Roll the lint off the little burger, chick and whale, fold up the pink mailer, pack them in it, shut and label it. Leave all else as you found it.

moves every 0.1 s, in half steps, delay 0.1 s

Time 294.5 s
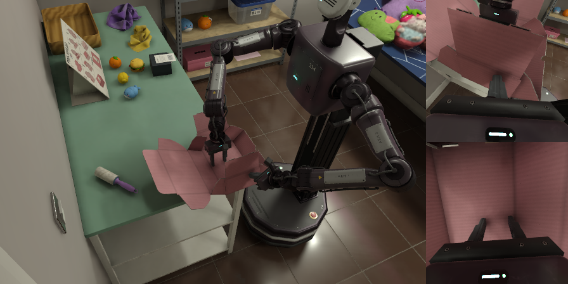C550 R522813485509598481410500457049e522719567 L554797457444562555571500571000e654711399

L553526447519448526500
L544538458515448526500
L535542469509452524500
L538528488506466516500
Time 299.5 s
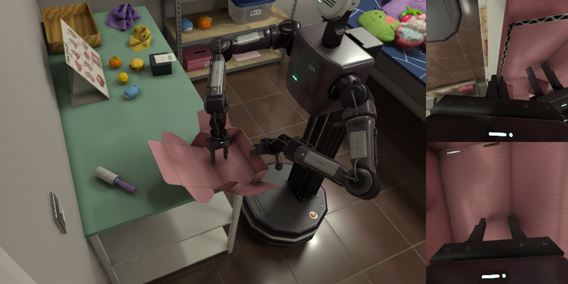C550 R523807486509598482410500456050e521718568 L558803494452577542414468460003e634728402

R462438527467450525500 L455492520510502476500
R445436542457450523500 L452494521510502478500
R433436549458466510500 L450496520510500478500
R425442553468496488500 L453496519510502478500
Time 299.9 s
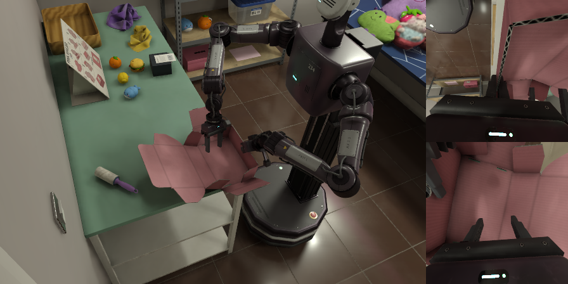C550 R514794492504592460428475435064e520711587 L548801498466580549410486459003e619730405

R421452553482524466500 L456496516510502478500
R415464555503540453500 L472498510506502485500
R415472557524542449500 L489500504
R429480548537528459500e472454403
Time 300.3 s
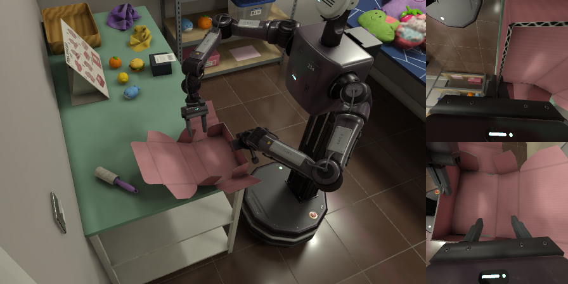C550 R495784504518586452413491451064e523708600 L540801501476581553408500460003e608730410

R446488540543510477500e472440377
R451494538547500488500e482442351
R467518525537498494500e500470365
R491558507522496499500e503510401
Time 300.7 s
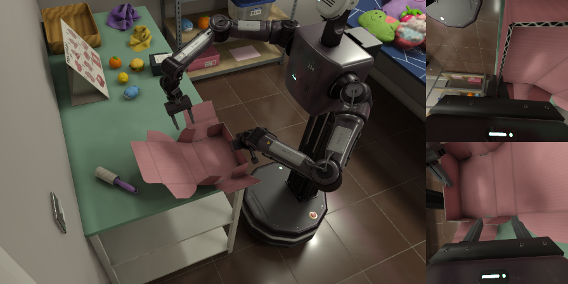C550 R482782513531592477410520461064e518697577 L540801501476581553408499460003e607730410

R524568510510496502500
R550536521501498507500
R555504528497500512500
R555494524494500513500
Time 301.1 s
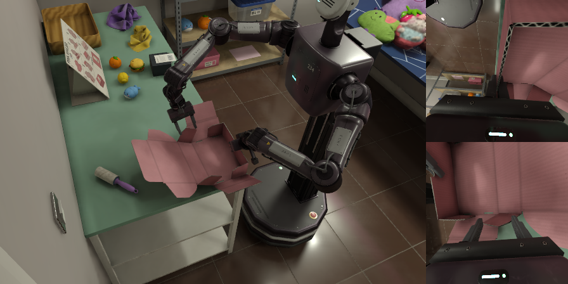C550 R487792515528594482410519461064e518698574 L540801501477581554408500460003e607730410

R553500519495500511500
R550506515496500509500
R550512515497500507500
R550516515497500507500
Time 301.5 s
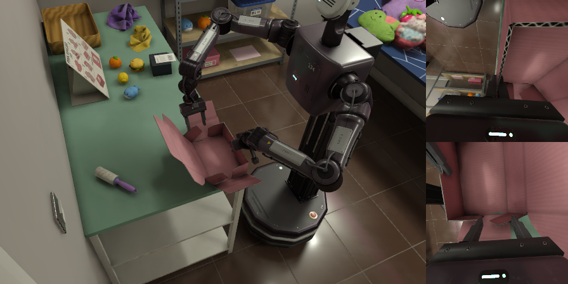C550 R497790519518596478409508460064e521698593 L540801501476581553408500460003e607730410

R549522517499498508500
R546528515498498510500
R536532511498500506500
R519534506500500500500
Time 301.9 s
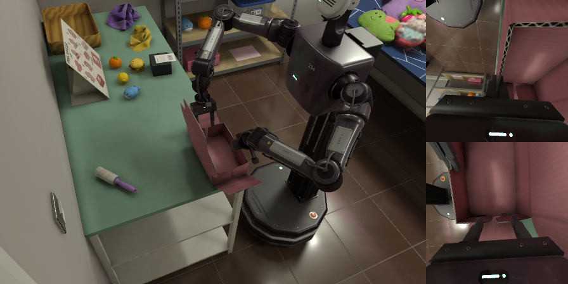C550 R507794522510596475408499460063e524699603 L540801501476581553408500460003e607730410

R509534504
L500498500
hold
hold
L500498500503500499527
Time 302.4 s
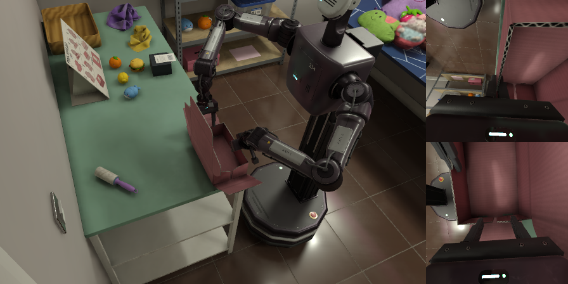C550 R507794522509596473408498460061e525700605 L540801501477581553408499460003e607730411

hold
hold
hold
hold
hold
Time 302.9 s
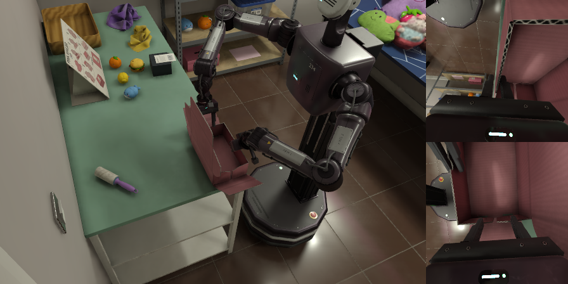C550 R507794522509596473408498460061e525700605 L540801501477581554408500460022e607730411

hold
hold
L505482489
L514448467
L517430455508510512516e552458461
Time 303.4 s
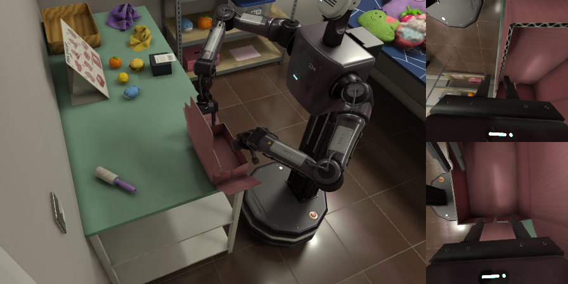C550 R507794522509596473408498460061e525700605 L541800500477581554408500460030e608730410

L510432461526530531500e577464459
L508434466538544547500
L509430465542548555500
L510422456538546558500
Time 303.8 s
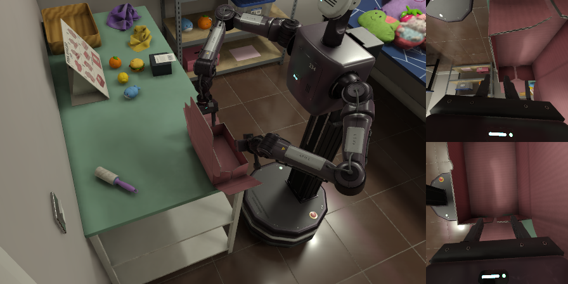C550 R507794522509596473408498460061e525700605 L544784491474566571404486477030e623722402

L513414445536544559500
L513416429528542560500
L513428414519536558500
L510446400505528554500
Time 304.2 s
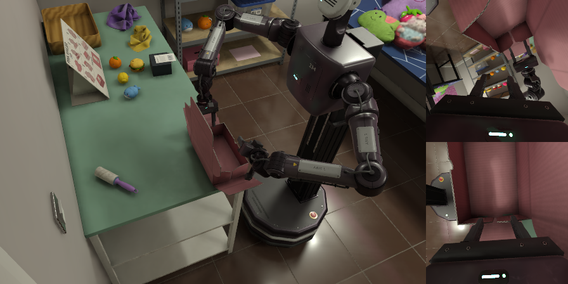C550 R507794522509596473408498460061e525700605 L547767479479534592415448500046e634717399

L507462392492518553500
L504484390479510550500
L504506389465502546500
L505536398459492545500
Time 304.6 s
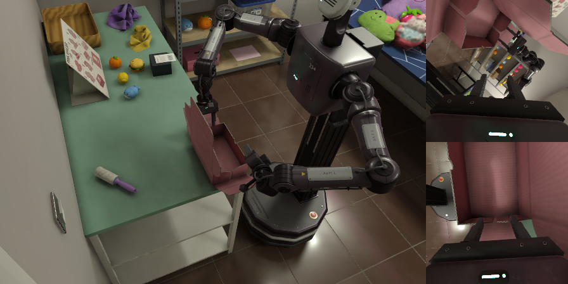C550 R507794522509596473408498460061e525700605 L549758456480532593443419515046e639709397

L510570415458482543500
L515594430457474540500
L514600436458466541500
L515600441462464538500
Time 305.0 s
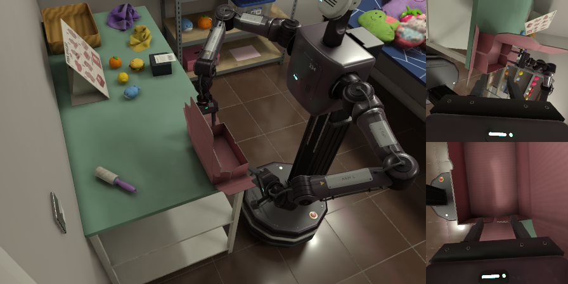C550 R507794522509596473408498460061e525700605 L551772436457549576468413538046e653705398

L515598441466464533500
L494590465474472524500
L458580506
L447558527e439540489
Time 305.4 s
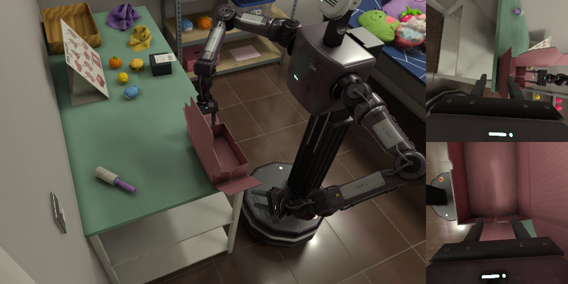C550 R507794522509596474408498460061e525700605 L554792424429551550478418552046e660706400

L470528520
L491504505
hold
hold
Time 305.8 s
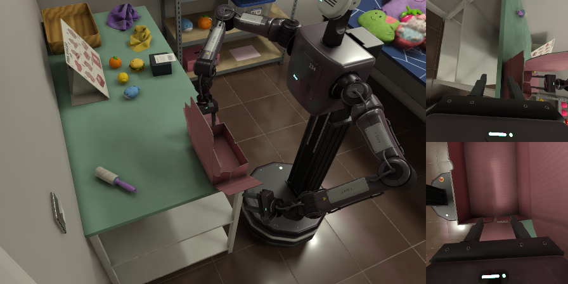C550 R507794522509596473408498460061e525700605 L547800428428550548478418553046e652711399

L501500503500498500500
L501498507500498500524
L493490527
L479482548500500500538
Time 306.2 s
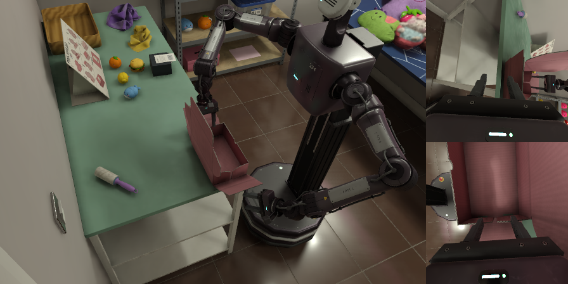C550 R507794522509596474408498460061e525700605 L547800428428550547477418552046e653711399

L472482560
L471484568500500500540
L468486575500500500537
L464486583500500500517
